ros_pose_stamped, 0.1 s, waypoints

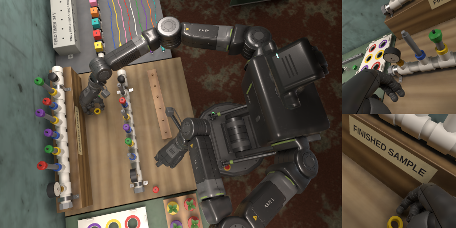R 731 -159 17, -8 28 -96, 97 26 0, 21, tips 15 22 124, 15 73 125, 6 43 75, -10 40 66, -21 39 60. L 456 101 111, 0 0 -100, -86 -50 0, 40, tips 15 -19 124, 24 -74 125, 6 -75 126, -10 -40 66, -21 -39 59. Base. Camera 464 193 991, -6 -27 -96, -98 19 0
right_pose: {position: {x: 0.7313, y: -0.1594, z: 0.0166}, orientation: {x: -0.604, y: -0.783, z: -0.090, w: 0.119}}
right_gripper: {position: 0.0207}
right_thumb: {thumb_x: 0.0155, thumb_y: 0.0224, thumb_z: 0.1244}
right_index: {index_x: 0.0152, index_y: 0.0727, index_z: 0.1252}
right_middle: {middle_x: 0.0062, middle_y: 0.0435, middle_z: 0.0746}
right_ring: {ring_x: -0.0100, ring_y: 0.0399, ring_z: 0.0658}
right_little: {little_x: -0.0212, little_y: 0.0389, little_z: 0.0599}
left_pose: {position: {x: 0.4565, y: 0.1007, z: 0.1106}, orientation: {x: 0.867, y: -0.499, z: 0.000, w: 0.002}}
left_gripper: {position: 0.0401}
left_thumb: {thumb_x: 0.0150, thumb_y: -0.0193, thumb_z: 0.1243}
left_index: {index_x: 0.0238, index_y: -0.0744, index_z: 0.1254}
left_middle: {middle_x: 0.0062, middle_y: -0.0745, middle_z: 0.1256}
left_ring: {ring_x: -0.0098, ring_y: -0.0399, ring_z: 0.0662}
left_little: {little_x: -0.0209, little_y: -0.0394, little_z: 0.0593}
base: {forward: 0.0000, left: 0.0000, turn_left: 0.000}

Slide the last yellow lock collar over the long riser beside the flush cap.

right_pose: {position: {x: 0.7315, y: -0.1595, z: 0.0142}, orientation: {x: -0.604, y: -0.783, z: -0.090, w: 0.119}}
right_gripper: {position: 0.0099}
right_thumb: {thumb_x: 0.0153, thumb_y: 0.0292, thumb_z: 0.1245}
right_index: {index_x: 0.0151, index_y: 0.0651, index_z: 0.1253}
right_middle: {middle_x: 0.0061, middle_y: 0.0436, middle_z: 0.0752}
right_ring: {ring_x: -0.0101, ring_y: 0.0397, ring_z: 0.0658}
right_little: {little_x: -0.0213, little_y: 0.0390, little_z: 0.0592}
left_pose: {position: {x: 0.4561, y: 0.1001, z: 0.1116}, orientation: {x: 0.863, y: -0.504, z: -0.002, w: 0.001}}
left_gripper: {position: 0.0403}
left_thumb: {thumb_x: 0.0150, thumb_y: -0.0192, thumb_z: 0.1248}
left_index: {index_x: 0.0238, index_y: -0.0747, index_z: 0.1253}
left_middle: {middle_x: 0.0062, middle_y: -0.0746, middle_z: 0.1256}
left_ring: {ring_x: -0.0098, ring_y: -0.0400, ring_z: 0.0666}
left_little: {little_x: -0.0212, little_y: -0.0390, little_z: 0.0601}
base: {forward: 0.0002, left: 0.0002, turn_left: 0.001}
